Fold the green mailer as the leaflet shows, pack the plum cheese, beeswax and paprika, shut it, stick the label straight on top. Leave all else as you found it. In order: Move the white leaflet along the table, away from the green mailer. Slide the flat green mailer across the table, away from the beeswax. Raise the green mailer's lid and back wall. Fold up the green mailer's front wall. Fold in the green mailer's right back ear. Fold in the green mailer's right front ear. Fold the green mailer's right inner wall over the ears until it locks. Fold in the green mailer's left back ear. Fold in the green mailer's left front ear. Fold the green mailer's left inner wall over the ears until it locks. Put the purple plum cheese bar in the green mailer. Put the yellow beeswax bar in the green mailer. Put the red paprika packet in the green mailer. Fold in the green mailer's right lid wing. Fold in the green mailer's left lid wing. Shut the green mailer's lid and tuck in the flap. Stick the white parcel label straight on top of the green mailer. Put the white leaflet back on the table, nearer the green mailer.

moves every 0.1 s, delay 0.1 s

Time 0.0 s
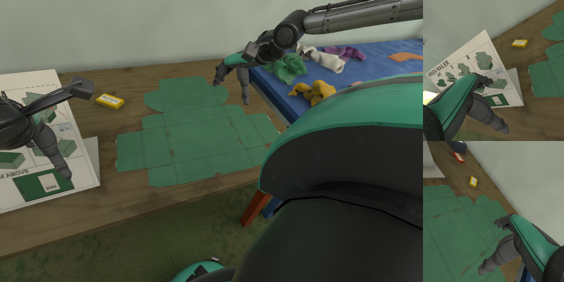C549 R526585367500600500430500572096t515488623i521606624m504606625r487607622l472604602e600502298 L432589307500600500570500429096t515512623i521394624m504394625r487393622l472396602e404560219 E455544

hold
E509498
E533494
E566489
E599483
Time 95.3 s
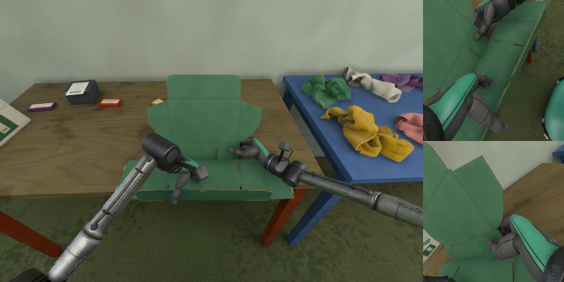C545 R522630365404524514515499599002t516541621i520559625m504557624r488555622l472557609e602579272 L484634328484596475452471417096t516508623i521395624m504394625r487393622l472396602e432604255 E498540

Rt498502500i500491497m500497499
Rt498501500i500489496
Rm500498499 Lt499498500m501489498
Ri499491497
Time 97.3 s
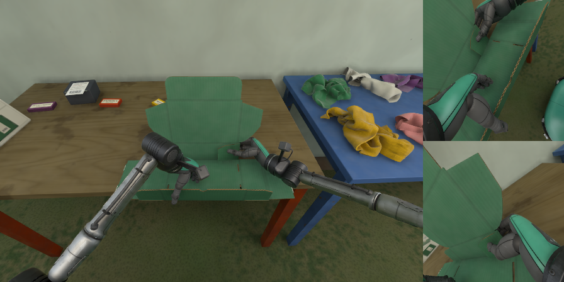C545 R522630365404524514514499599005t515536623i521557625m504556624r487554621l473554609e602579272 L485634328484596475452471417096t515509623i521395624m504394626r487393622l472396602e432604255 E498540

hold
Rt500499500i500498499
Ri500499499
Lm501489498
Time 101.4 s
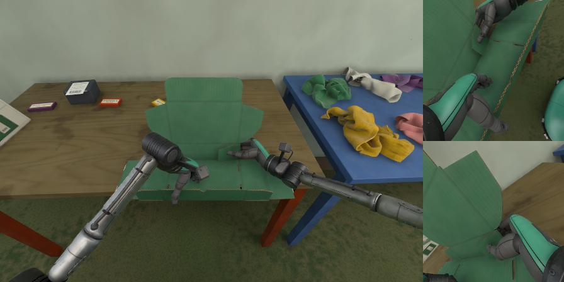C545 R522630364404524514514499599011t515532624i521558626m504557625r487556622l472556610e603580272 L485634328484596475452471417096t515508623i521395624m504394625r487393622l472396602e432604255 E498540

R520500499502503499500t500492500i500510499m500509500r500508500l501509499
R527500498504505498500t501485500i500515499m500514499r500514500l500520499
R533500497504507497500t501481500i500518499m500515500r501516500l502525498
R533499496503509496500t500483500i500517500m500516500r500516500l500517500
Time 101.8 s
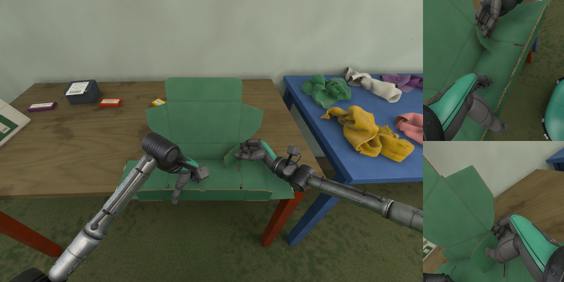C545 R530630362405525519519496598029t515523624i521568625m504567625r487565622l472566610e607580267 L485634328484596475452471417096t515508623i521395624m504394625r487393622l472396602e432604255 E498540

R532498496501511495500t500491500i500510500m500512501r500512500l501509500
R528497495499513494500t500498500r500509500 Lm501488500
R525496494498512493500m500503500l500503500
R519495489496507492500
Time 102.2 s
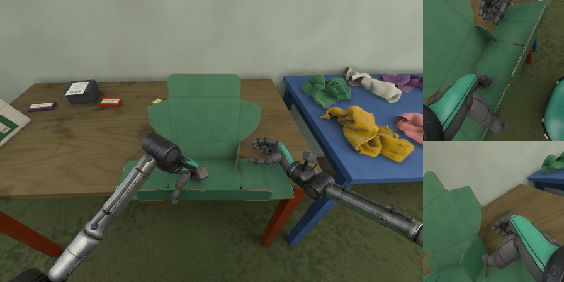C545 R543628360412532534533492594061t515508624i521584625m504583626r488583622l473585609e612584253 L485634328484596475452471417096t515509623i521395624m504394625r487393622l472396602e432604255 E498540

R514493485495502490500e492520461
R505491484495495486500e498508474 Lm501488498
R497490484495489484500e510491492
R494487485495487483500e518480503
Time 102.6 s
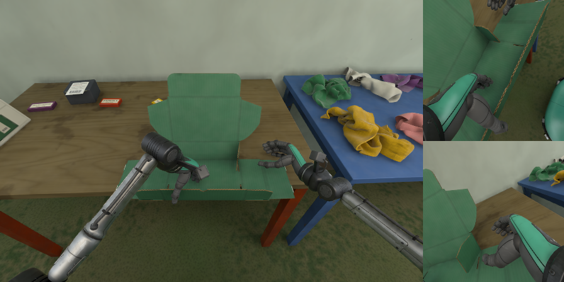C545 R549626353419547534535492593060t515509624i521584625m504584625r488585622l473587609e610591238 L485634328485596476452471417096t515508623i521395624m504394626r487393622l472396602e432604255 E498540

R494487483495487482500e519477505
R495485482498488481500e518477504
R495484482500489481500 Lm500488497
R496485482501490481500
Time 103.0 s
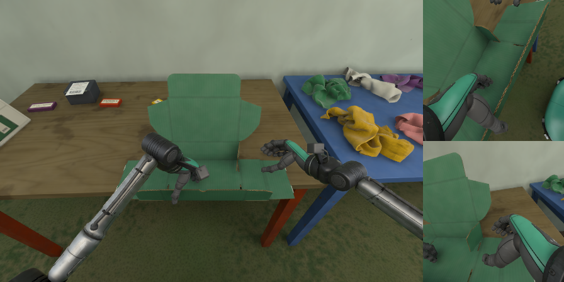C545 R547621345430569517515491598060t515509624i521584625m504584625r488585622l473587609e617582238 L485634328484596476452471417096t515508623i521395624m504394626r487393622l472396602e432604255 E498540

R497487482501490481500
R498489483502491481500
R499491484503492481500
R499492485504493481500
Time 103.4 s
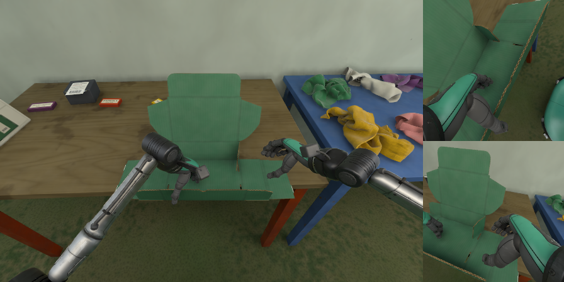C545 R546615336450586510498487599060t515509624i521584625m504584625r488585622l473587609e622575239 L485634327484596475452470417096t515509623i521395624m504393624r487393622l472396602e432604255 E498540

R498494485504494481500 Lm501489499
R497495485505494481500
R495495486505495482500
R492496486506496483500 Lm501489500
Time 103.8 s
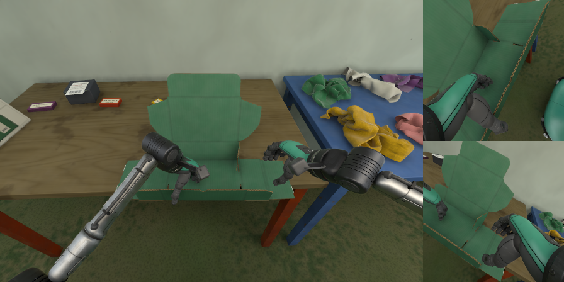C545 R546612328475596513484482597060t515509624i521584625m504584625r488585622l473587609e624571239 L485634328484596475452470417096t515509623i521395624m504393624r487393622l472396602e432604255 E498540

R491497488506497484500
R494498494503498490500
R498500500501499497500
Lm500489499
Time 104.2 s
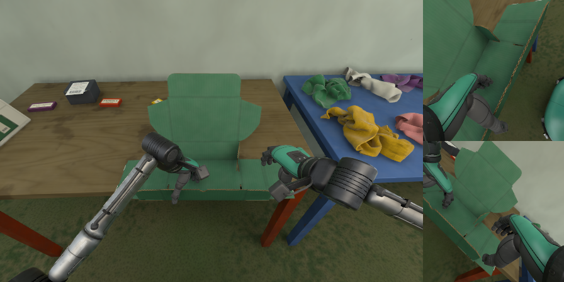C545 R544610323495598520476479595060t515509624i521584625m504584625r488585622l473587609e622574241 L485634328484596475452471417096t515509623i521395624m504393625r487393622l472396602e432604255 E498540

hold
hold
hold
hold
hold
hold
Lm501489499
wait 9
Lm500489498
hold
hold
hold
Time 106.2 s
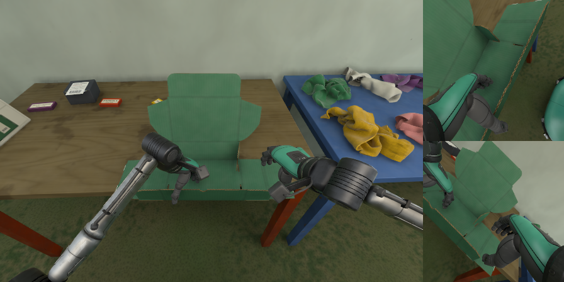C545 R544610323495598520475479595060t515509624i521584625m504584625r488585622l473587609e622574240 L485634328484596475452471417096t515509623i521395624m504393625r487393622l472396602e432604255 E498540

hold
Lm501490499
hold
Lt500498500
Lm501490500
hold
Lt499499501
R500504501
R499512498502502500500
R498520496503503501500
R497524496505503501500
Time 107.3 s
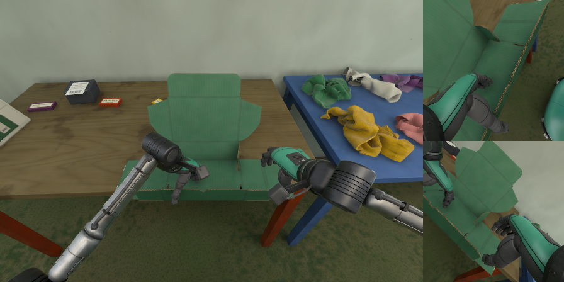C545 R544612322495598522476478595060t515509624i521584625m504584625r488585622l473587609e622575239 L485634328484596475452471417096t516509623i521395624m504393625r487393622l472396602e432604255 E498540

R497525497506503501500
R497526498508503502500
R498527499510503502500 Lm500490499
R499528499512502502500
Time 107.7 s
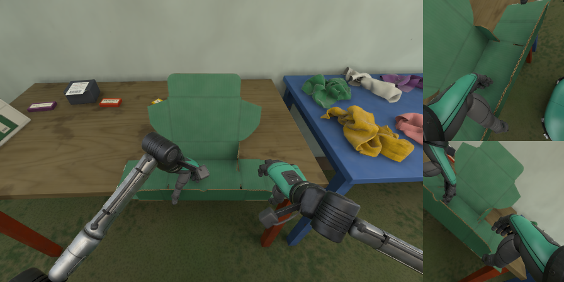C545 R543622321494595531481469593060t515509624i521584625m504584625r488585622l473587609e619580232 L485634328484596475452471417096t516509623i521395624m504393625r487393622l472396602e432604255 E498540

R499525500512502502500e487515477
R500518504508501501500e490511487
R501510512504500501500 Lt499498500
R503504526 Lm500491500
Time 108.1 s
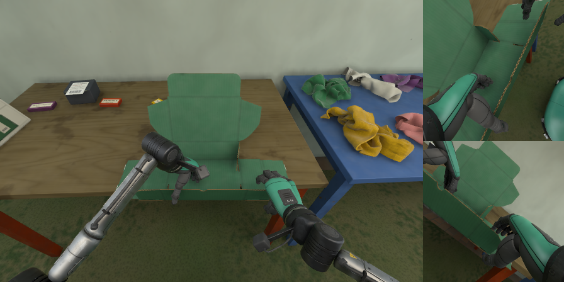C545 R542632321493589545485454588060t515509624i521584625m504584625r488585622l473587609e614586223 L485634328484596475452471417096t516509623i521395624m504393625r487393622l472396602e432604255 E498540

R502501536501500500500
R498498536503499501500
R493495531507497502500
R487491526510495502500
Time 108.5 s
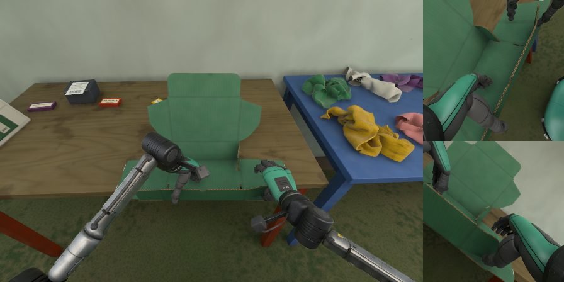C545 R542632332491587548484451586061t515508624i521584625m504584625r488585622l473587609e611590229 L485634328484596475452471417096t515508623i521395624m504394625r487393622l472396602e432604255 E498540

R482488521512493502500
R481486515510493503500t500503500 Lm501490499
R482487510507493503500t500503500
R483490507504492501500
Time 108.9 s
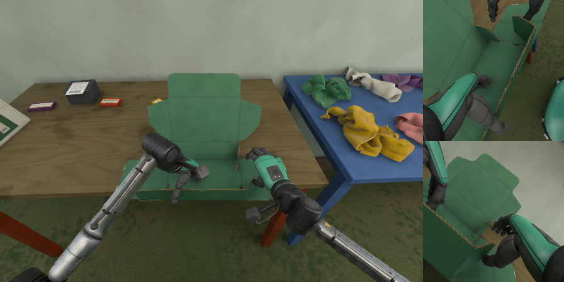C545 R536627341484579560479438576062t515508624i521584625m504584625r488585622l473587609e605595232 L485634328484596475452471417096t515509623i521395624m504394625r487393622l472396602e432604255 E498540

R481494506500491499500t501503500
R476497507494489498500
R472499506489488496500 Lt498498500
R473501500486489494500e511474547
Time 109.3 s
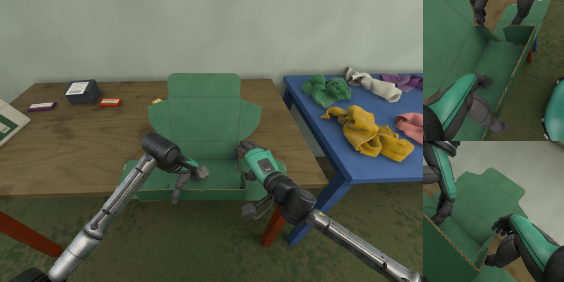C545 R527624343476579557469438572060t514509624i521584625m504584625r488585622l473587609e607593240 L485634328484596475452471417096t515509623i521395624m504393625r487393622l472396602e432604255 E498540

R475504493485490493500e506476541
R475507488484491492500
R477507487486493492500t502500500
R485504492492496495500 Lt499499501
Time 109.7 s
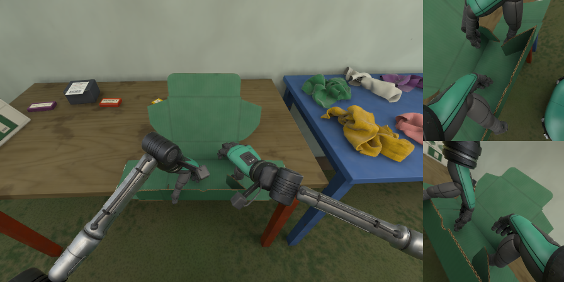C545 R516625340478591536452458577058t514511624i521584625m504584625r488585622l473587609e609584258 L485634328484596475452471417096t515508622i521395624m504394625r487393622l472396602e432604255 E498540

R495502498497498498500
R500501501t501499500
hold
Rt500498500
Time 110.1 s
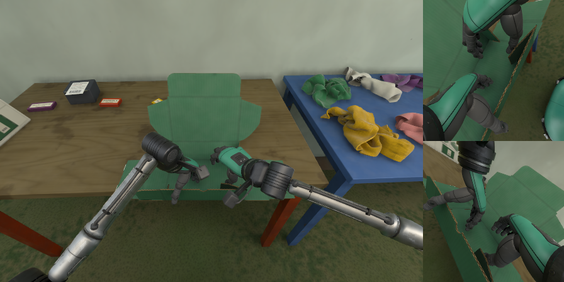C545 R512626337481594529447466578058t516511624i521584625m504584625r488585622l473587609e607583262 L485634328484596475452471417096t515510623i521395624m504393625r487393622l472396602e432604255 E498540

hold
hold
Rt500498500
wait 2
R501501502
Rt500498500
Rt500498501
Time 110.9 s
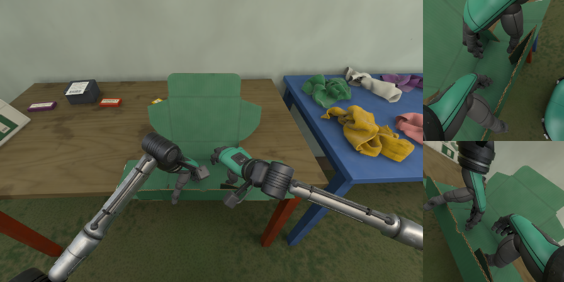C545 R513626337481594529448466578060t515509624i521584625m504584625r488585622l473587609e608583261 L485634328484596475452471417096t515510623i521395624m504393625r487393622l472396602e432604255 E498540

hold
hold
Lt498497500
Rt500501499 Lm500491499
hold
Rt500501499
hold
hold
hold
hold
hold
Lm501491500
Rt501499500
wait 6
Rt500499501
hold
hold
hold
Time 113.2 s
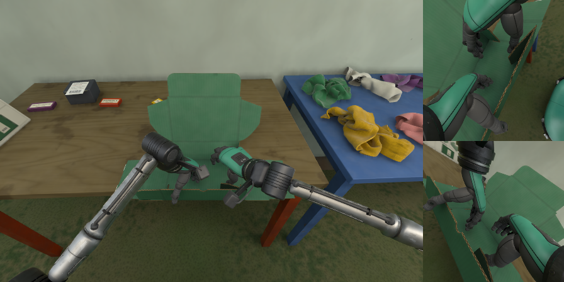C545 R513626337481594529447466578061t515508625i521584625m504584625r488585622l473587609e608583261 L485634328484596475452471417096t515508622i521395624m504394625r487393622l472396602e432604255 E498540

hold
Rt501501499
hold
Lt499499500
hold
R504500504502502502500t500501500i500499500r500498500l500497500
R516498510508505506500t500506500i500497500m500498500
R524495513513508508500t500512500i500494500m500497500 Lt499499501
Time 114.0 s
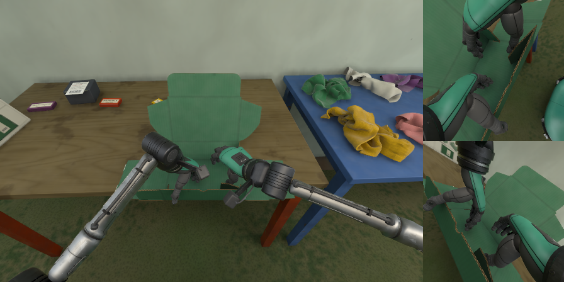C545 R513626337480593530449464578059t515510624i521584625m504584625r488584622l473586609e608583260 L485634328484596475452471417096t515508622i521395624m504394625r487393622l472396602e432604255 E498540

R524489510515510509500t501514499i500492500m500496500 Lm500491500
R521482503516512508500t500496500i500501500m500499500
R519474492515514506500i500503500
R521474483514513506500
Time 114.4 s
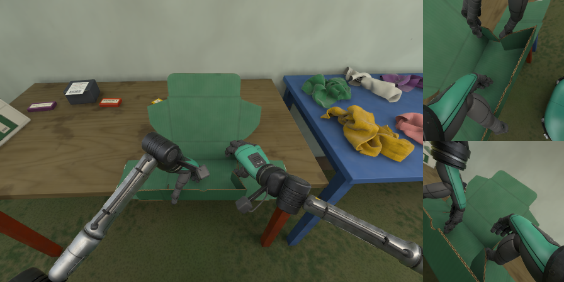C545 R522621341475582551465443574043t516521624i521578625m504581625r488583622l473584609e610588247 L485634328484596475452471417096t515510623i521395624m504394625r487393622l472396602e432604255 E498540

R527485478513510505500e503503450
R532500474511506503500
R535512469508503502500
R537520467506502502500e501487441 L498514498493500502500
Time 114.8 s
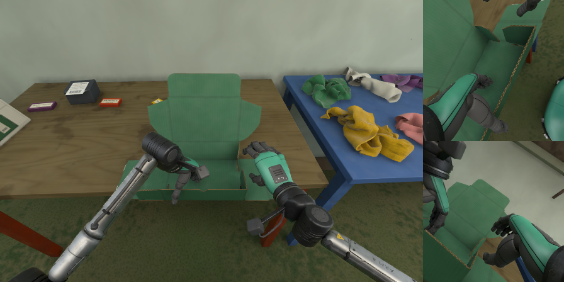C545 R533613332478569569479428566054t515512624i521582625m504582625r488583622l473584609e611590226 L485634328484596475452471417096t515509623i521395624m504394625r487393622l472396602e432604255 E498540

R535525467505501501500e509477459 L498513498
R532527470506500501500e516472481
R526531475509500503500e515479498 L498513499492500503500m501491500
R520538479511500504500 L498513499491500503500
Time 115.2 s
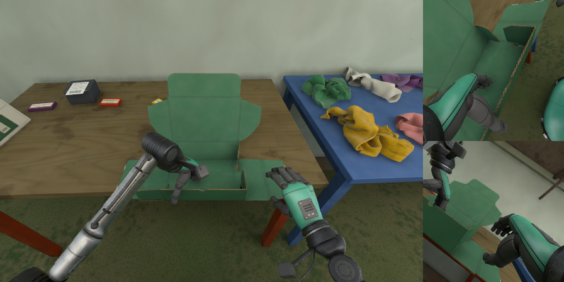C545 R548622318478562575482422560055t515512624i521582625m504582625r488583622l473584609e615581209 L485634328485595475452470417096t515509623i521395624m504393625r487393622l472396602e432604256 E498540

R514545483514500505500 L498512499491501502500
R509550488516500505500 L497513498491501502500
R503552495516500504500 L498513498491500502500
R498551502513500504500
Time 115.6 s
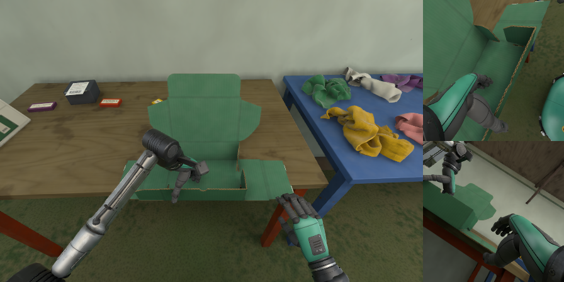C545 R554639310475544586488410542055t515512624i521582625m504582625r488583622l473584609e612586212 L485634328484595472452468419096t515509623i521395624m504394626r487393622l472396602e433603257 E498540

R494543510510501503500e465535529
R492532516506502502500e472525533 Lm501490499
R495518525503502501500
R497507530501502500500
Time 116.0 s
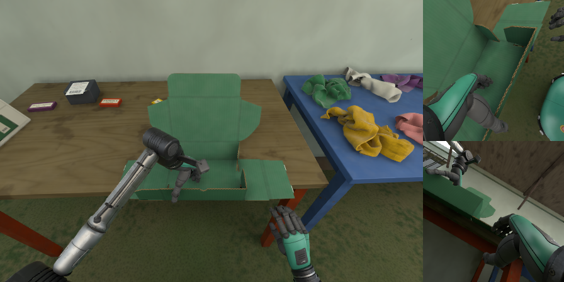C545 R552656313474527593493404526055t515512624i521582625m504582625r488583622l473584609e598600224 L485633328485594471452467419096t515509623i521395624m504394626r487393622l472396602e433603258 E498540

R499500525
R500494516498501499500
R502481509495501498500
R503470505492500498500m500501500
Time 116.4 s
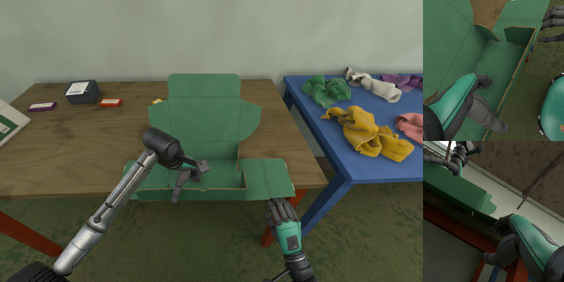C545 R551656323475526593493404525054t515512624i521582625m504581625r488583622l473584609e595603230 L485634328485594471452467419096t515509623i521395624m504394626r487393622l472396602e433603258 E498540

R503467504488496497500
R503469506485493495500m500502500
R503472507483490494500 Lm502490498
R501473508483488494500m500502500
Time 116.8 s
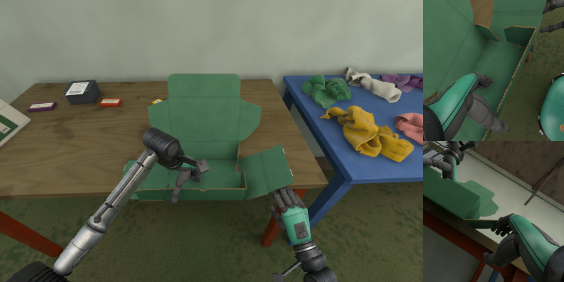C545 R553644324473542587487409540055t515512624i521582625m504581625r488583622l473584609e610591225 L485634328484594470452467419096t515509623i521395624m504393625r487393622l472396602e433603258 E498540

R499473509484487494500m500501500
R498473510485486493500m500499500
R497474511485485492500m500499500 Lm502491500
R495475512486485491500i500502500
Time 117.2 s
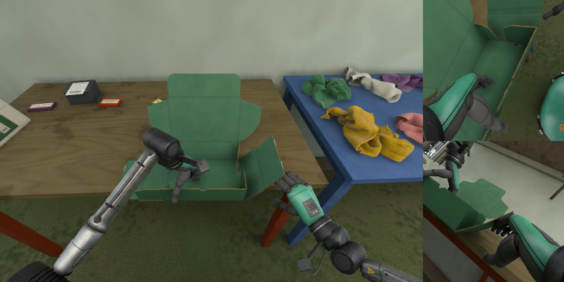C545 R552633326464564568470423556055t515512624i521581625m504583625r488583622l473584609e623574229 L485634328484594470452466419096t515509623i521395624m504393624r487393622l472396602e433603258 E498540

R493476513487485490500
R492478512488487489500
R494486509492491491500
R495493506496495495500
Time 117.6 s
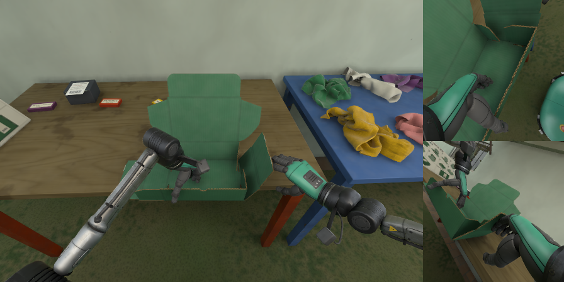C545 R550623329463580546447441561055t515512624i521582625m504582625r488583622l473584609e628560237 L485634328484594470452466419096t515509623i521395624m504393624r487393622l472396602e433603258 E498540

R496496505497497497500 L498513497m501491500
R495496505497497497500i501501500 Lm501491501
R496495505498497496500e501489512
R496496504498497497500e501487512
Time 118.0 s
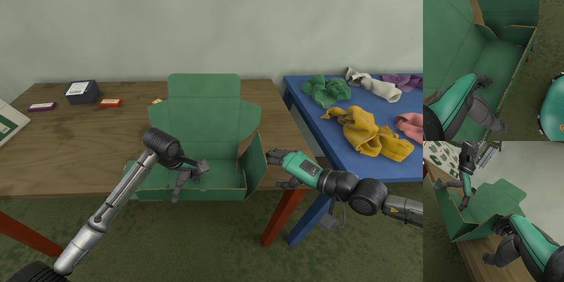C545 R548621331466585540440448561055t515512624i521582625m504582625r488583622l473584609e629556241 L485634328484594470452466419096t515509623i521395624m504393625r487393622l472396602e433603258 E498540

R496496505497497497500e500487513 Lt498498500
R495495505497497497500i500501500e500487514
R496494506498496495500e499485514 Le503497501
R495492508497494492500e499487516
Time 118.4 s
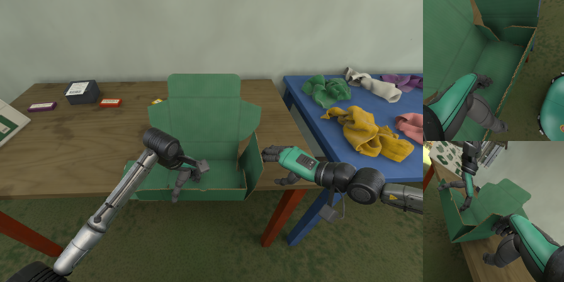C545 R547619332468588535435453560055t515512624i521582625m504582625r488583622l473584609e629551246 L485634328484594470452467419096t515508623i521395624m504394626r487393622l472396602e433603258 E498540

R492489511497491490500e496492518
R488487514497487488500e494496521
R486486516497485486500 Lm502490499
R485487517499484485500
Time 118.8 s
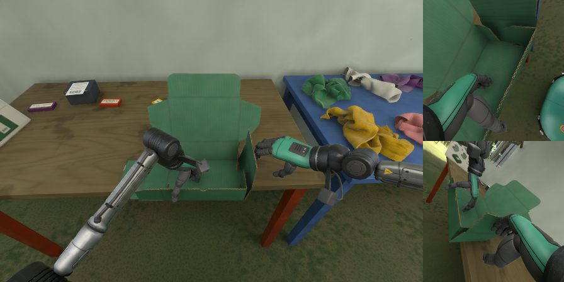C545 R544615335477593528422465552055t515512624i521582625m504582625r488583622l473584609e627547254 L485633328485594471452467419096t515509623i521395624m504394626r487393622l472396602e433603258 E498540

R483490517501484485500
R482492516503484486500i499501500
R480494516505484487500
R481499514507485489500
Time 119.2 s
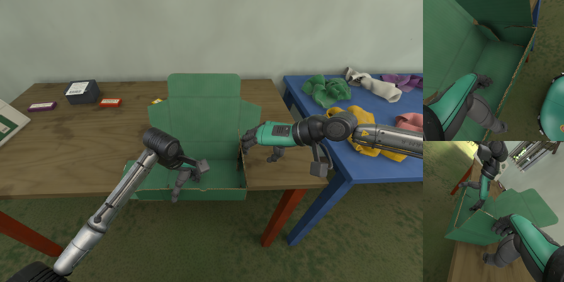C545 R538610341491596525406483531055t515512624i521582625m504582625r488583622l473584609e622547266 L485633328484594471452467419096t515509623i521395624m504394626r487393622l472396602e433603258 E498540

R483505512510487492500 Lt499498500
R486511509511489495500
R488515506510490497500
R490517505509493499500i501504500 Lm501490498
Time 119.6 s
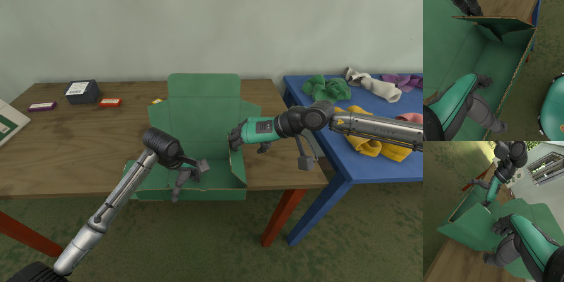C545 R531611346497593537401493510054t515512624i520580625m504581625r488583622l473584609e616548274 L485633328484594471452467419096t515508623i521395624m504393626r487393622l472396602e433603258 E498540

R491517503507495500500
R493516502506497500500
R495514501505499500500
R498513501503500500500 Lm502491500
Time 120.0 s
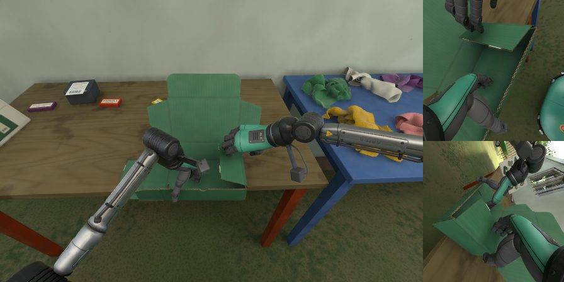C545 R527616347494588547400493500054t515512624i521581625m504581625r488583622l473584609e615551275 L485634328484594470452466419096t515508622i521395624m504393624r487393622l472396602e433603258 E498540

R501512501i501505501e499500501 Lt499499501
R503511502
R506509502500501500500
R507509502
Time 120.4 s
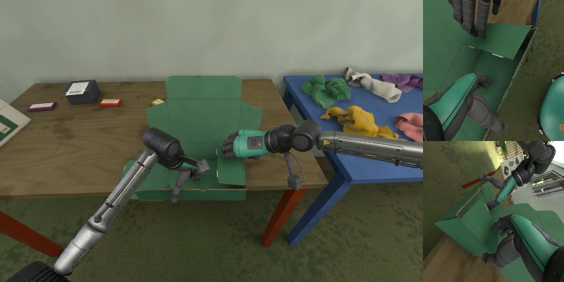C545 R527619347493586550400493500055t515512624i520583625m504581625r488583622l473584609e615551275 L485634328484594470452466419096t515509623i521395624m504393624r487393622l472396602e434603258 E498540

hold
Ri502498500
Ri502496500 Lm502492500
Ri502495500 Lm502493501
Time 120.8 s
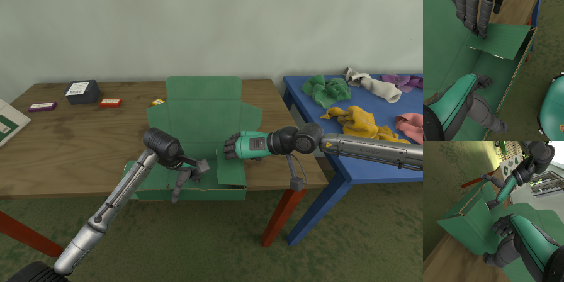C545 R528620347493586551400491500057t515512624i520587626m504581625r488583622l473584609e616551274 L485634328484594470452466419096t515509623i521395624m504393625r487393622l472396602e434603258 E498540

Ri502494500
hold
Ri502493500
Ri502493500
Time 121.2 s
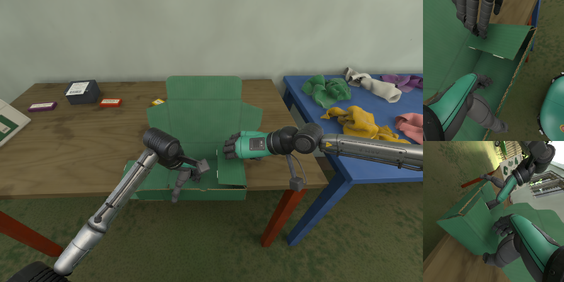C545 R528620347493586551400491500057t515512624i520586625m504581625r488583622l473584609e616551274 L485634328484594470452467419096t515509623i521395624m504393625r487393622l472396602e434603258 E498540

Ri502492500
Ri502492500
Ri502491500 Lm501493500
hold
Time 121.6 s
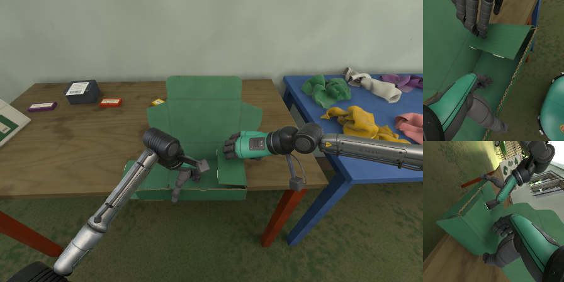C545 R528620347493586551400491500056t515512624i521585625m504581625r488583622l473584609e616551274 L485634328484594471452467419096t515509623i521395624m504393625r487393622l472396602e434603258 E498540

Ri502491500 Lt499498500
Ri502490500
hold
Ri502490500
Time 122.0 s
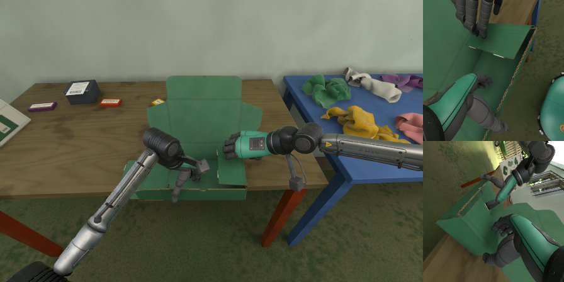C545 R528620347493586551400491500056t515512624i521584625m504581625r488583622l473584609e616551274 L485634328484594470452467419096t515508623i521395624m504393625r487393622l472396602e434603258 E498540

Lm501494500
Ri501490500
Ri501490500
hold
